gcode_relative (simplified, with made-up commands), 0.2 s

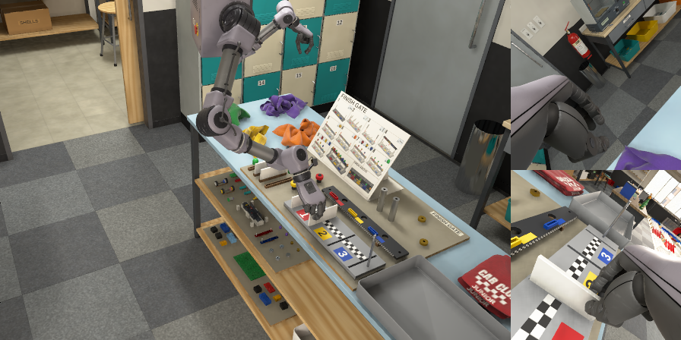R 242 -575 79, 8 -2 -100, 32 -95 5, 1, tips 15 39 124, 21 55 125, 5 54 125, -12 43 56, -28 40 50. L 479 329 325, 0 0 -100, -100 0 0, 17, tips 15 -31 124, 22 -62 126, 5 -63 125, -11 -40 66, -27 -38 59. Base. Camera -346 -1838 1203, 23 79 -57, 97 -24 4

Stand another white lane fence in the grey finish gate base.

T1 G91 G1 X0.2 Y1.1 Z-0.7 A-1.3 B0.6 C0.0 S0.0
T2 G91 G1 X0.0 Y0.0 Z0.0 A0.0 B0.0 C0.0 S17.1
